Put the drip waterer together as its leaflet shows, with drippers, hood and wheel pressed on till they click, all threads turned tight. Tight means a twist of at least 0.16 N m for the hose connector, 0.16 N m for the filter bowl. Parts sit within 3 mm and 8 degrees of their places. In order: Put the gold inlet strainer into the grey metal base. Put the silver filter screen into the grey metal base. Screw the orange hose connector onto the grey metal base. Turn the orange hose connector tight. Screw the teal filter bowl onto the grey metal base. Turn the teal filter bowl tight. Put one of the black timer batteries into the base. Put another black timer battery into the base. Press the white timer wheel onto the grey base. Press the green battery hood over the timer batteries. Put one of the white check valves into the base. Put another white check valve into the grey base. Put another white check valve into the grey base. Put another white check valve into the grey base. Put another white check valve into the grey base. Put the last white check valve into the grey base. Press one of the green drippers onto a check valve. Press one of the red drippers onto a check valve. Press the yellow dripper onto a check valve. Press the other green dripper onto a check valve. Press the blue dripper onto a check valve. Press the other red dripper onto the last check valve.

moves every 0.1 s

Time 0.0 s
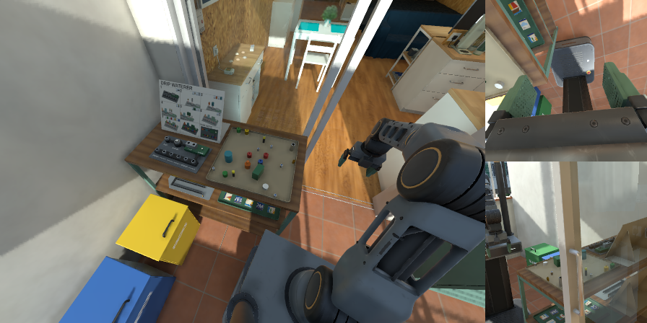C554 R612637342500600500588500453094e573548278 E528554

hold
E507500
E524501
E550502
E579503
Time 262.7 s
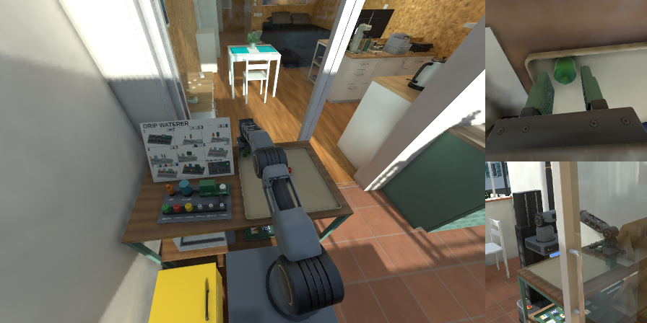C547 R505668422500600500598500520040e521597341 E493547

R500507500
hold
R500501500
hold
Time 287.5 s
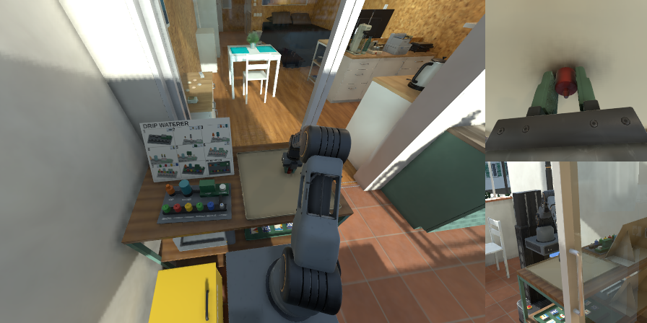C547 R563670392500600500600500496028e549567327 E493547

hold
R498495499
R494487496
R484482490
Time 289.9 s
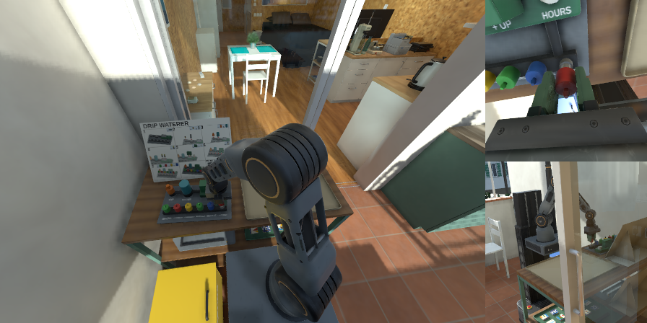C547 R477656338500600500600500505027e514545293 E493547

R500500500
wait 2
R500506501496500500500
R500511502492500500500
R500511503491500500500
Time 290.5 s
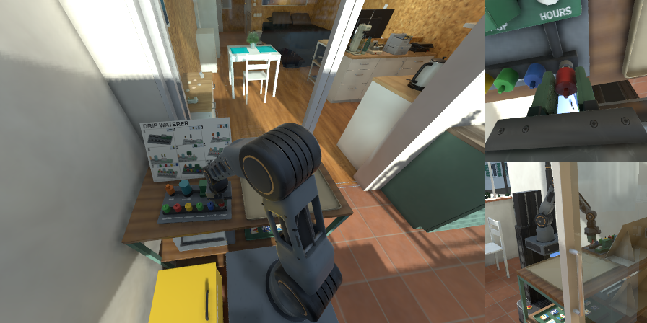C547 R477659339500600494600500505027e513547296 E493547

R500508501492500499500
R500505500495500499500
R500503500498500500500
R501502499
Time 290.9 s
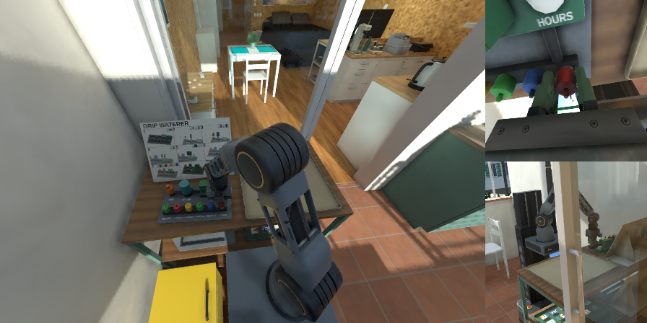C547 R477661339501599486600500505027e511549300 E493547

hold
R500501499501500500500
R500501498503500500500
R500501498506500500500
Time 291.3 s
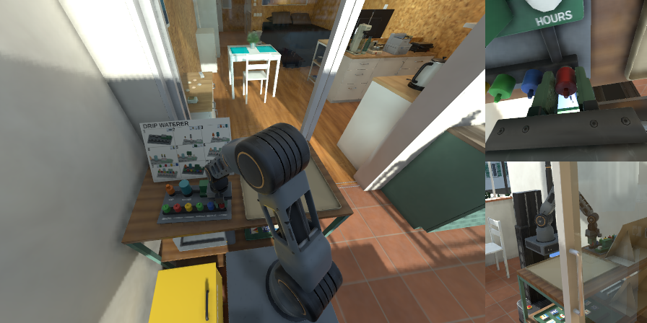C547 R477662338501599488600500505027e511549299 E493547

R500501498508500501500
R500501499507500501500
R500501499506500501500
R499500500
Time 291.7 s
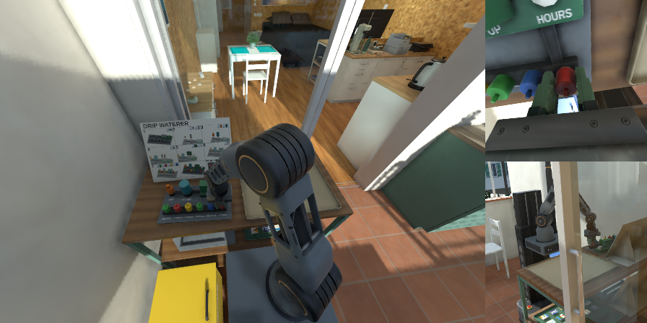C547 R477662338500600499600500505027e512547296 E493547

hold
hold
hold
R500501500
R500503500
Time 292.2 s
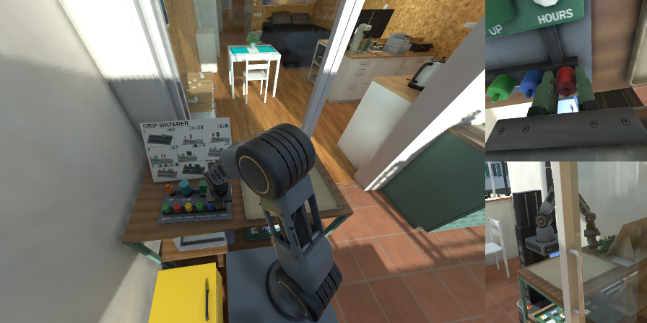C547 R477663338499600499600501505027e512547296 E493547

R500505500
R500505500
R500505500
R500507500
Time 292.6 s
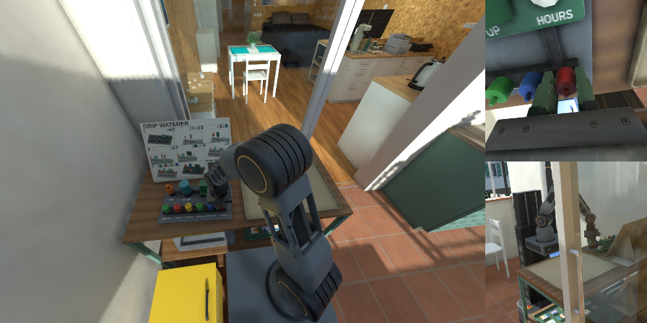C547 R477664338499600500600501505027e511548297 E493547

R500510500
R500511500
R500500500
hold
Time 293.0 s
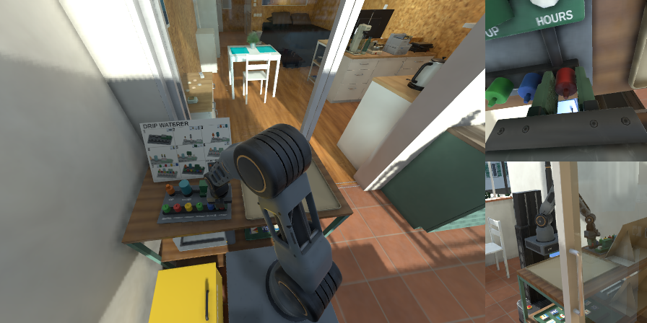C547 R477664338499600500600501506027e511548297 E493547

hold
hold
hold
hold
R500500500500500499510
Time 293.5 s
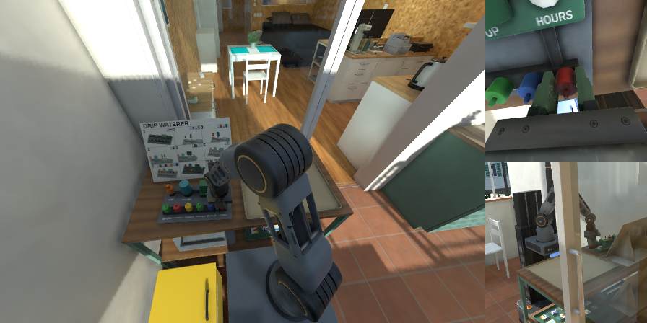C547 R477664338500600500600500505027e511548297 E493547

hold
hold
hold
R500500500500500500500
